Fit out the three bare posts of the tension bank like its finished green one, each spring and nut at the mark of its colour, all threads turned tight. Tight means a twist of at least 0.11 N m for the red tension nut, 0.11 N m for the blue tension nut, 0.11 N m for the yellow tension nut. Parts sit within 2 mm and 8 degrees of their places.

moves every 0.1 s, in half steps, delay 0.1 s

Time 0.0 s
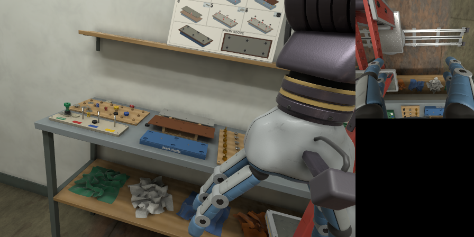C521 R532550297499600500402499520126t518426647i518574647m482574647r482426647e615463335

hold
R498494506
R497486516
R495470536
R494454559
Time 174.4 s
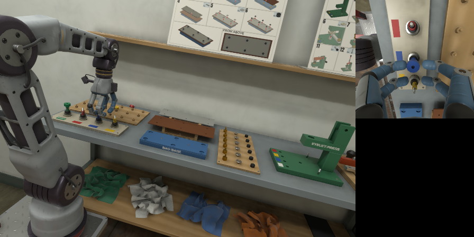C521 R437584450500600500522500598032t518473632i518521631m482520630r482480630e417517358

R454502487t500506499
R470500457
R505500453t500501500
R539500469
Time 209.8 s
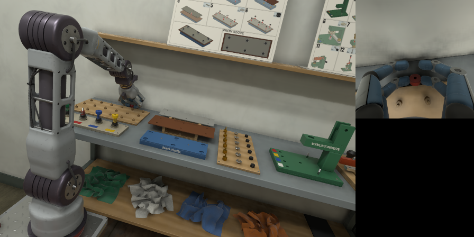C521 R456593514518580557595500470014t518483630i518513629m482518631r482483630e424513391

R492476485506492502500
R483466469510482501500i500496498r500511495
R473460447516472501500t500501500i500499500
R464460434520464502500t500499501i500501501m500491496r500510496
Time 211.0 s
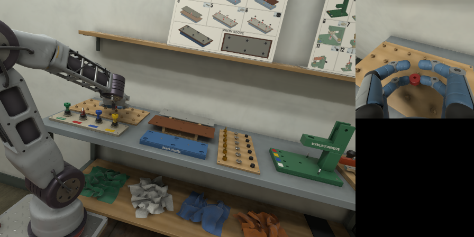C521 R438586484481552583598500522014t518485631i518515631m482517632r482482632e406519357

R501520498m500493497
R500512500r500507496
R499506502m500493496
Rm500492496r500508496
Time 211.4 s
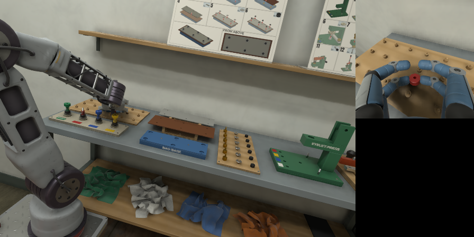C521 R438589484480551584597500523014t518485631i518515631m482517632r482483631e405518358

hold
Rm500492496
Rt500499500i500501500
Rt500496500i500505500m500496496r500504496
R500498500t500492500i500508500m500501496r500500496
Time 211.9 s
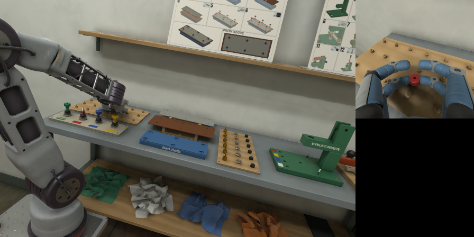C521 R438590484480551583597500523015t518484631i518515631m482517631r482483631e406518358

Rm500502496r500499497
Rt500496500m500502498r500498498
Rm500502499r500498499
Rm500503500r500497500
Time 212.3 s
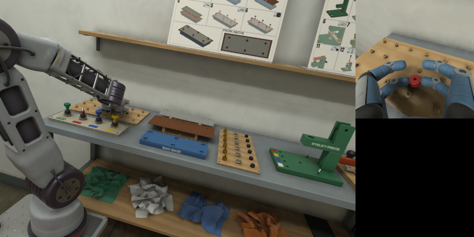C521 R438589484480551583597500523029t518477631i518522631m482519628r482481628e406518358

Rm500503502r500497502
Rm500503503
R501492498493498496500r500498502
R499482496483496493500
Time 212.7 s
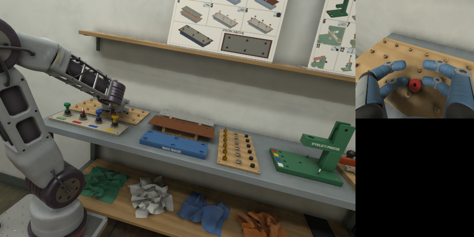C521 R438589484480552583597500523030t518477631i518523631m482523630r482478630e406518358

R501476492473494487500
R503482490459492483500
R506488489452490480500
R506494487440488477500
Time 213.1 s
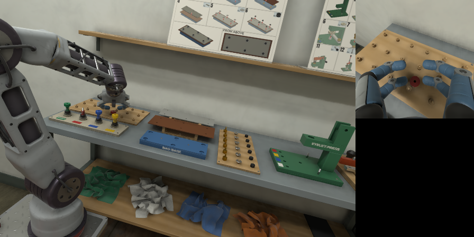C521 R439586481483573566596496529030t518477631i518523631m482523631r482477630e409518358

R507496485429484473500
R509498484423482471500
R511502485424482476500
R508508488437484482500
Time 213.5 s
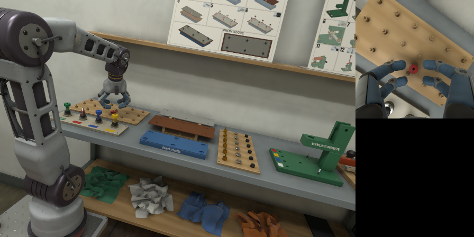C521 R440586478493596528591495541030t518477631i518523631m482523631r482477630e417515368

R504516493456488488500
R500514494475494494500
R499508497
hold
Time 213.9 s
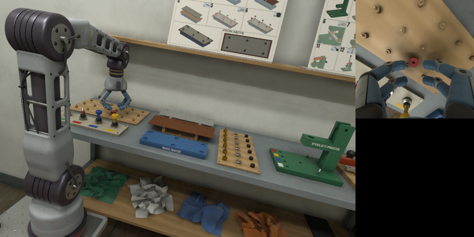C521 R441588475500600500588499547030t518477631i518523631m482523631r482477630e422513383

hold
R501506496
R503512490
R503518490
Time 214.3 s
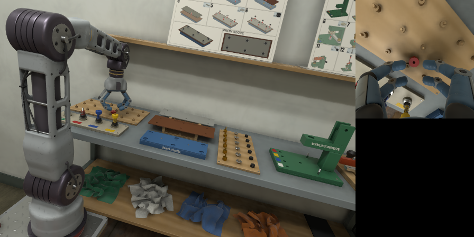C521 R442589474500600500588500547030t518477631i518523631m482523631r482477630e422513383

R502520494
R501522498
R500522500
R500516500
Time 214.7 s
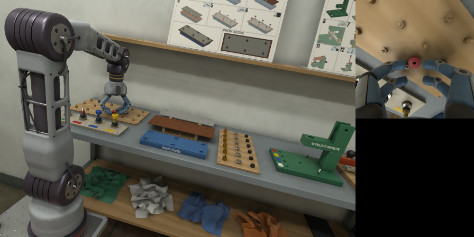C521 R442593474500600500588500547030t518477631i518523631m482523631r482477630e422513383

R500510500
hold
hold
R500502500
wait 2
Rt500504500i500496500m500497500r500503500
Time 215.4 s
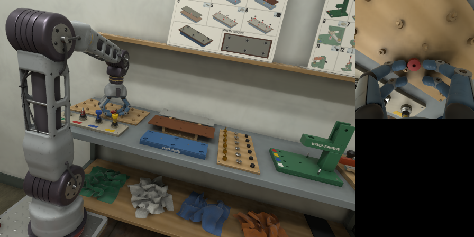C521 R442595474500600500588500547030t518477631i518523631m482523630r482477630e422513384

R500502500t500506500i500495500m500495500r500505500
Ri500495500
R500502500i500495500m500496500r500505500
Rt500498499i500499499m500500501r500500501
Rt500500499i500495498m500497499r500503499
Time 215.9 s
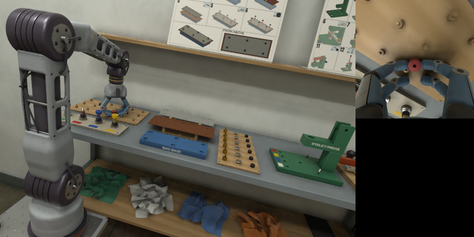C521 R442595474500600500588500547021t518482631i518519631m482518630r482482630e422513384

Rt500503497i500492495m500493496r500506496
R500498500t500506497i500490495m500491495r500509495
R500492500
R498486499500498500500t500506499i500494499m500498500r500503500
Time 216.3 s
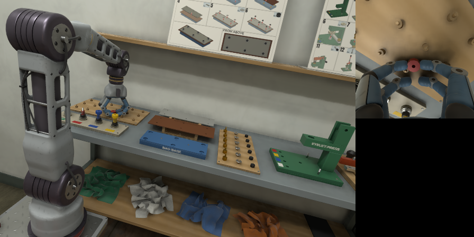C521 R442595474500600500588500547019t518481629i518516629m482511627r482489627e422513384

R497478497500488500500t500504500i500497500m500502503r500498503
R492466493500474500500i500496500m500503503
R485446489500454500500i500495498
R479434487500434500500i500495498r500498501
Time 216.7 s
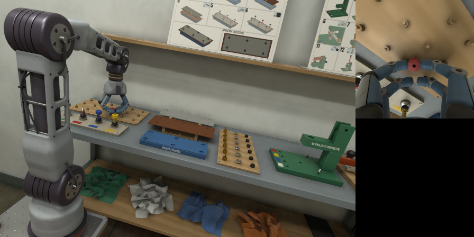C521 R441589473500600500582500558020t518482631i518517631m482512629r482488629e421513381

R476442484500422500500t500502498m500501500r500498500
R472460483499416502500
R471480480499414502500
R473494481499414502500t500504498i500494497m500499499r500502499
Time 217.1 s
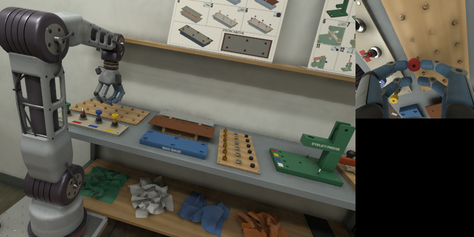C521 R436579470500600500546500589020t518481630i518517631m482513629r482487629e421514377

R473500481500414500500t500506498i500492496m500497498r500504498
R472500483500414500500t500507497i500490495m500495497r500506497
R472500483499412502500
R473500481499412502500t500507497i500488495m500496499r500504499
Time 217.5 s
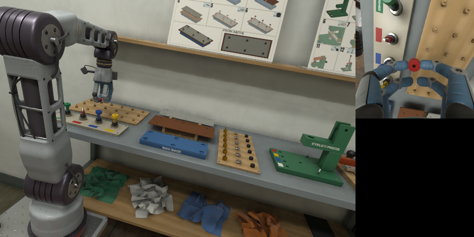C521 R431579466500600500487500599019t518482630i518517631m482511627r482490627e421514372

R473500481501414503500t500507498i500489496m500498501r500501500
R473500481502414501500t500506498i500491496m500500501r500499501
R472500483500414500500t500505498i500492497m500502502r500497502
R473500481500414500500t500504498i500494498m500504502r500496502
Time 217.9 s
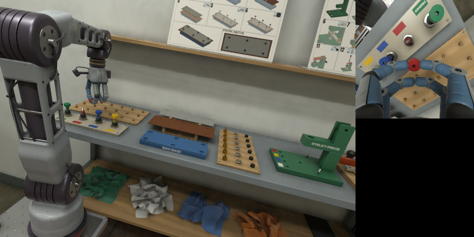C521 R424579462500600500427500569018t518482631i518517631m482508627r482492627e422515367

R472500483499414502500t500503498i500495498m500504502r500496502
R473500481499414502500t500503499m500504502r500497502
R472502483499416502500i500496498m500503501r500497501
R474504483502422501500t500502499r500498501
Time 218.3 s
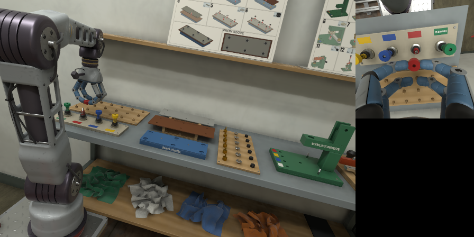C521 R419579459500600500403500522019t518482631i518517631m482512629r482488629e423515365

R481510488500442500500m500502501r500498501
R489514490500462500500r500499500
R495512496499482502500t500504498i500494497m500499499r500501499
Ri500494498
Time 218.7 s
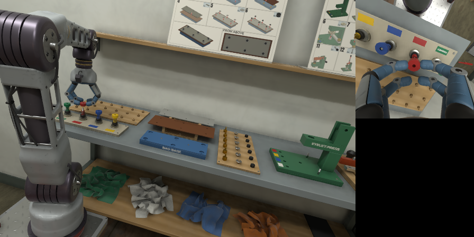C521 R415581456500600500403500478020t518481631i518517631m482514630r482486630e425516362

R500502500500500500500
R500500500m500499500
hold
R500500500
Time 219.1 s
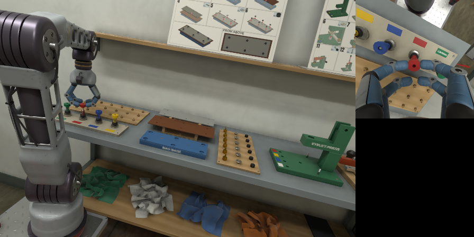C521 R415581456500600500403500477019t518482631i518517632m482513629r482487629e425516362

R501504498
R501506498
R500508500
R500510500
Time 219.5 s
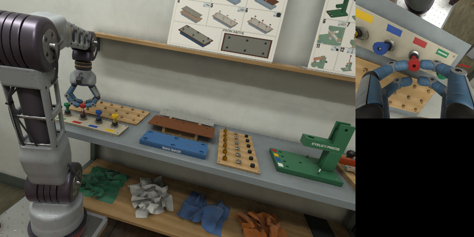C521 R415582455500600500403500477019t518482631i518517632m482512629r482487629e425516362

R500510500
R500508500
hold
R500504500
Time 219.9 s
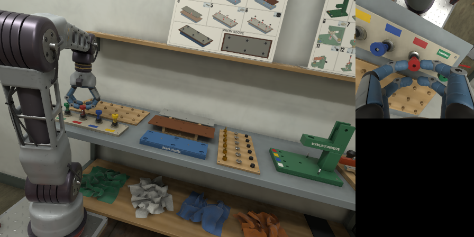C521 R415584455500600500403500477019t518482631i518517632m482512629r482487629e425516362

hold
hold
hold
R508502502501544498500t500504499i500493497m500499500r500502500
R515502500501590498500i500492496m500498499r500502499
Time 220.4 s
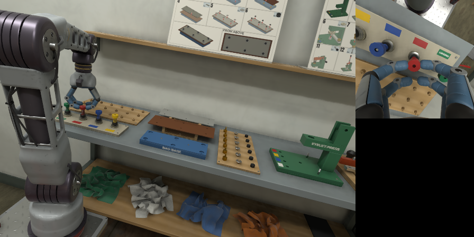C521 R415584455500600500402500479019t518482631i518517631m482512629r482487629e425516362

R517502499500614500500t500505498r500503499
R518502495500616500500i500491496m500498499
R518502491500616500500i500492497r500501500
R514502488500616500500t500504499i500493497m500501500
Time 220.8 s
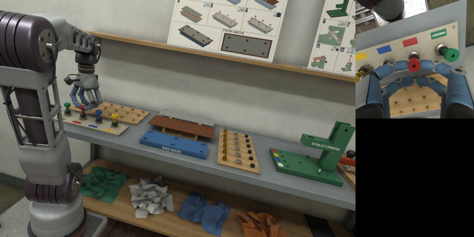C521 R419584455500600500415500553018t518482630i518517631m482510628r482490628e424516361

R511502487500616500500r500499500
R509502484498616499500t500503500i500494498m500502501r500498501
R506502483498616499500i500495498m500502501r500497501
R501502484501608498500t500502499
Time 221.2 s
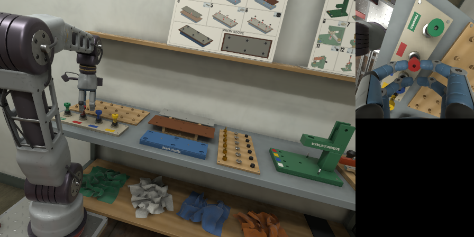C521 R421584452500600500481500598019t518482631i518517631m482512629r482489629e423517358

R499502489501570498500
hold
Rt500503499i500494497m500499500r500501500
R500500500500500500500t500505499i500493497m500498499r500502499
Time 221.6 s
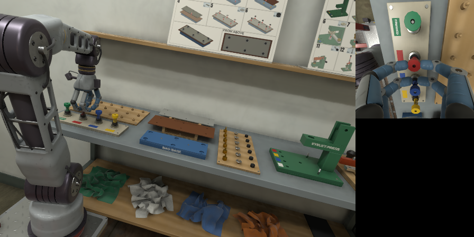C521 R421584450500600500522500598019t518482631i518517631m482512629r482488629e423517356

Ri500492497
Rr500502499
R500502500t500502499i500496499r500501500
Rt500500499i500499500m500501501r500499501
R494502513t500499500i500501500m500502501r500498501
R485500533t500499500r500497501
R470500534t500499500i500501500m500502500r500497500
